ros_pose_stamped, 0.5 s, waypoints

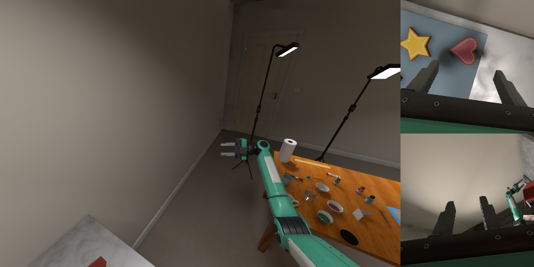R 694 -191 1303, 7 100 -1, -43 2 -90, 40. L 161 869 931, 12 21 -97, 89 -45 1, 90. Base. Camera 143 -7 1752, 85 -9 -52, -11 -99 0
right_pose: {position: {x: 0.6943, y: -0.1907, z: 1.3031}, orientation: {x: -0.686, y: 0.180, z: 0.129, w: 0.693}}
right_gripper: {position: 0.0400}
left_pose: {position: {x: 0.1615, y: 0.8691, z: 0.9314}, orientation: {x: -0.846, y: -0.520, z: -0.104, w: 0.058}}
left_gripper: {position: 0.0902}
base: {forward: 0.0000, left: 0.0000, turn_left: 0.000}

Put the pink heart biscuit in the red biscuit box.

right_pose: {position: {x: 0.6939, y: -0.1913, z: 1.3032}, orientation: {x: -0.686, y: 0.179, z: 0.129, w: 0.693}}
left_pose: {position: {x: 0.1777, y: 0.8942, z: 0.9258}, orientation: {x: -0.842, y: -0.523, z: -0.110, w: 0.071}}
left_gripper: {position: 0.0952}
base: {forward: 0.0000, left: 0.0000, turn_left: 0.001}
